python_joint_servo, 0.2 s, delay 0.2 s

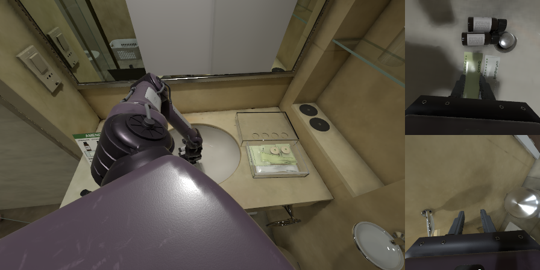R joints -46 37 -38 133 66 -24 -92, 297 -256 887, 77 -28 -58, -61 -4 -79, 36. L joints 52 66 -118 86 -33 -22 10, 260 468 666, -5 23 -97, 98 -15 -9, 31. Torso joints 790. Base. Head 57 52. Camera 93 64 1494, 33 51 -79, 84 -55 0
right.servo_j([-0.809, 0.647, -0.669, 2.314, 1.156, -0.410, -1.614])
right.gripper.move(0.036)
left.servo_j([0.905, 1.155, -2.063, 1.492, -0.573, -0.386, 0.171])
left.gripper.move(0.031)
torso.move(0.790)
base.move(0.000, 0.000, 0.000)
head.move(0.993, 0.909)

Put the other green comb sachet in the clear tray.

right.servo_j([-0.809, 0.647, -0.668, 2.314, 1.155, -0.411, -1.612])
left.servo_j([0.821, 1.108, -2.041, 1.248, -0.468, 0.023, 0.085])
